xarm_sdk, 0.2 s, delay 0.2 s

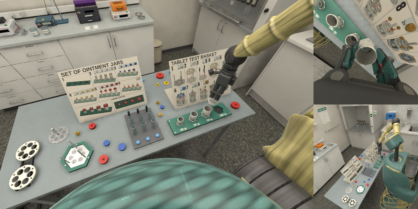R 513 -521 1033, 0 1 -100, 54 -84 -1, 50. Base. Head -20 51. Camera 121 -27 1602, 59 -21 -78, -34 -94 0
arm.set_servo_cartesian([513.2, -521.4, 1032.6, -179.6, -0.2, 32.5])
arm.set_gripper_position(377)
base.move(0.0, 0.0, 0.0)
head.move(-19.6, 51.3)

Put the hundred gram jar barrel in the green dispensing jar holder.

arm.set_servo_cartesian([500.0, -558.0, 994.8, -179.7, 0.3, 31.4])
arm.set_gripper_position(304)
